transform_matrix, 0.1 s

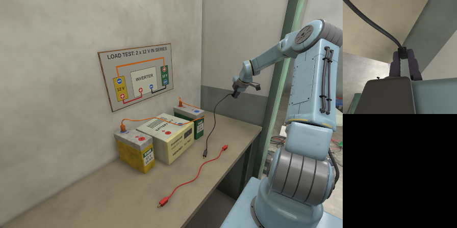R 437 -494 220, 40 -18 -90, 66 -63 42, 15. Base. Camera 66 428 576, 63 -64 -44, -73 -68 -6
matrix: 0.640 0.657 0.398 0.437 0.757 -0.627 -0.184 -0.494 0.129 0.419 -0.899 0.220; gripper: 0.015
base: 0.000 0.000 0.000

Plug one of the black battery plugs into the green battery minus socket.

matrix: 0.692 0.553 0.464 0.445 0.678 -0.718 -0.156 -0.470 0.247 0.423 -0.872 0.238; gripper: 0.000
